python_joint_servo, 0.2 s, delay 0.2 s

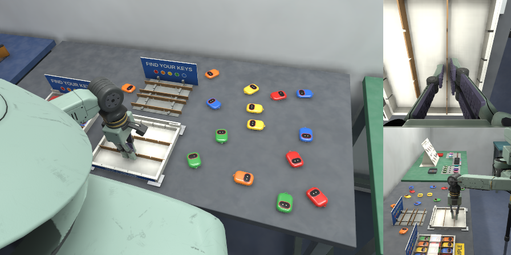R joints -97 101 90 127 81 83 60, 548 204 24, 0 0 -100, -100 1 0, 12. Torso joints 616. Base. Camera 117 -201 736, 60 26 -75, 30 -95 -9
arm.servo_j([-1.687, 1.765, 1.564, 2.223, 1.414, 1.456, 1.048])
arm.gripper.move(0.012)
torso.move(0.616)
base.move(0.000, 0.000, 0.000)

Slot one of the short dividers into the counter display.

arm.servo_j([-1.686, 1.788, 1.517, 2.209, 1.367, 1.481, 1.056])
